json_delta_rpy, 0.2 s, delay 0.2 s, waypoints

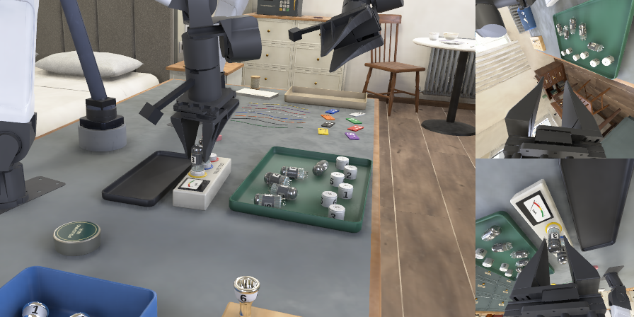R 300 -105 68, -1 22 -97, -100 -3 1, 31. L 437 165 210, 19 -85 -49, 36 52 -77, 38. Camera 695 -771 344, -40 85 -34, 90 44 4

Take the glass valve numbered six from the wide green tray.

{"right": {"position": {"x": 4.4, "y": 3.9, "z": 54.8}, "rotation": {"roll": 0.4, "pitch": -0.4, "yaw": 0.7}}, "left": {"position": {"x": -0.6, "y": -0.2, "z": -0.1}, "rotation": {"roll": 0.0, "pitch": 0.1, "yaw": -0.1}}}
